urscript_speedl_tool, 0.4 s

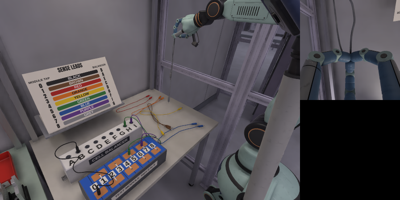R 133 163 888, -53 50 68, -81 -52 -25, 0, tips 0 -7 134, 7 4 135, -7 4 134. Base. Camera 742, 2 54 84, 100 -3 0

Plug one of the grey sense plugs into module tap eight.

speedl(in_tool([0.000, 0.000, 0.000, 0.00, 0.00, 0.00]), a=5)
rq_move(255)
set_thumb([0.000, 0.000, 0.000])
set_index([0.000, 0.000, 0.000])
set_middle([0.000, 0.000, 0.000])
set_base([0.000, 0.000, 0.000])
